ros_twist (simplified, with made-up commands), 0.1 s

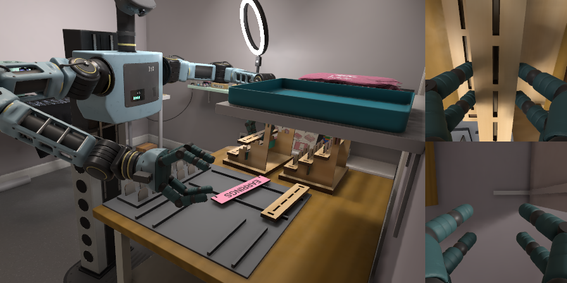R 552 -390 223, 99 14 -1, 1 0 100, 48, tips 18 -32 131, 19 32 131, -19 32 131, -19 -32 131. L 473 306 116, 0 0 -100, 97 -25 0, 39, tips 19 27 130, 19 -28 131, -19 -28 131, -19 27 131. Base. Camera 772 -860 470, -38 87 -31, 91 41 5

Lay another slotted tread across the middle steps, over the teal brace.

right_twist: {linear: {x: 0.000, y: 0.000, z: 0.000}, angular: {x: 0.00, y: 0.00, z: 0.00}}
right_gripper: {position: 0.048}
right_thumb: {thumb_x: 0.000, thumb_y: 0.000, thumb_z: 0.000}
right_index: {index_x: 0.000, index_y: 0.000, index_z: 0.000}
right_middle: {middle_x: 0.000, middle_y: 0.000, middle_z: 0.000}
right_ring: {ring_x: 0.000, ring_y: 0.000, ring_z: 0.000}
left_twist: {linear: {x: 0.000, y: 0.000, z: 0.000}, angular: {x: 0.00, y: 0.00, z: 0.00}}
left_gripper: {position: 0.024}
left_thumb: {thumb_x: 0.000, thumb_y: 0.000, thumb_z: 0.000}
left_index: {index_x: 0.000, index_y: 0.000, index_z: 0.000}
left_middle: {middle_x: 0.000, middle_y: 0.000, middle_z: 0.000}
left_ring: {ring_x: 0.000, ring_y: 0.000, ring_z: 0.000}
cmd_vel: {linear: {x: 0.000, y: 0.000}, angular: {z: 0.00}}
